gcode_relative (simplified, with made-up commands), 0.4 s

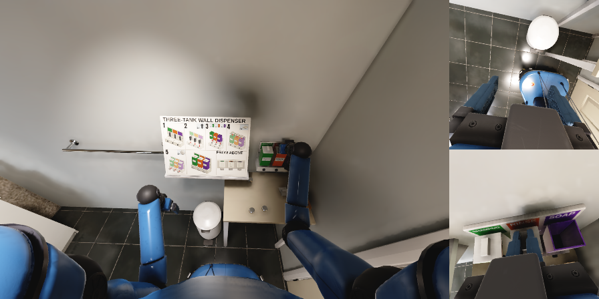R 689 -301 317, 73 -2 -68, -1 -100 1, 13. L 376 302 168, 11 -1 -99, 0 -100 1, 94. Base. Camera 99 7 927, 68 2 -73, 3 -100 0

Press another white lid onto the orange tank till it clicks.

T1 G91 G1 X0.7 Y-0.3 Z16.7 A0.0 B0.0 C0.0 S0.0
